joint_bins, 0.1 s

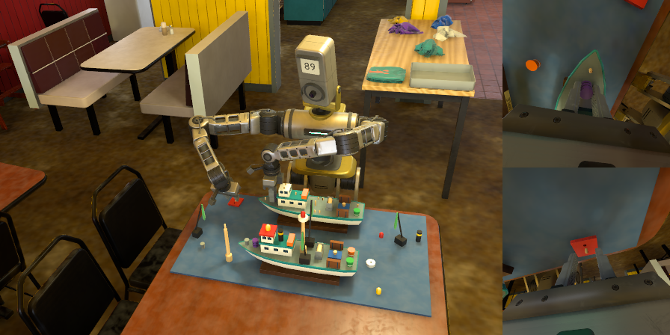R joints 94 75 -110 113 -74 97 43, 272 -338 54, -50 7 -86, -13 -99 0, 34. L joints 108 -15 -104 87 -70 73 7, 302 -151 106, 0 0 -100, -100 0 0, 21. Torso joints 316. Base. Camera 1723 229 1212, -80 -26 -55, -27 96 -6

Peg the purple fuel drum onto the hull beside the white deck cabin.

124 130 126 131 125 122 130 162 128 129 128 130 127 126 129 83 128 128 128 128
